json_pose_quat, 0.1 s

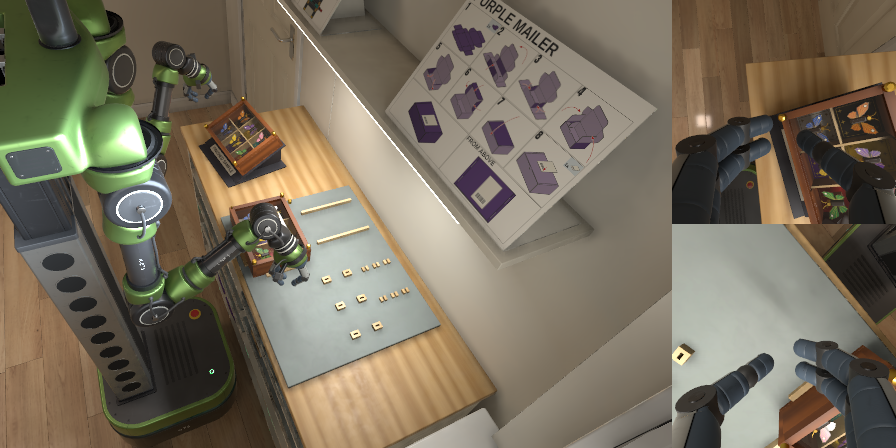R 400 -245 911, -1 0 -100, -77 64 1, 18, tips 0 -18 145, 12 17 147, -12 17 147. L 356 501 1043, 10 39 -92, 98 -19 2, 21, tips 0 20 145, 12 -18 146, -12 -19 147. Base. Camera 108 -903 1982, 36 56 -75, 90 -42 11
{"right": {"position": [0.400, -0.245, 0.911], "rotation": [0.004, 0.423, -0.906, -0.004], "gripper": 0.018, "thumb": [0.000, -0.018, 0.145], "index": [0.012, 0.017, 0.147], "middle": [-0.012, 0.017, 0.147]}, "left": {"position": [0.356, 0.501, 1.043], "rotation": [0.120, -0.755, -0.624, -0.165], "gripper": 0.021, "thumb": [0.000, 0.020, 0.145], "index": [0.012, -0.018, 0.146], "middle": [-0.012, -0.019, 0.147]}, "base": [0.000, 0.000, 0.000]}

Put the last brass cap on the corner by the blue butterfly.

{"right": {"position": [0.408, -0.259, 0.908], "rotation": [0.002, 0.423, -0.906, 0.001], "gripper": 0.017, "index": [0.012, 0.018, 0.147]}, "left": {"position": [0.417, 0.457, 1.069], "rotation": [0.125, -0.840, -0.483, -0.214], "thumb": [0.000, 0.019, 0.146], "middle": [-0.012, -0.018, 0.146]}}
